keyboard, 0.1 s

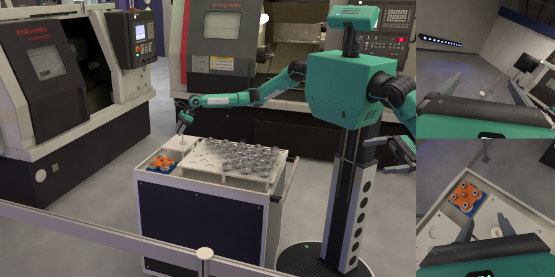R -181 793 1992, -49 85 -20, -41 -2 91, 56. L 509 472 983, -99 7 -13, -15 -31 94, 110. Base. Camera 973, 0 39 92, 100 0 0

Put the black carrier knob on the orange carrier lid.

R> d13 w19 i1 q4 l2
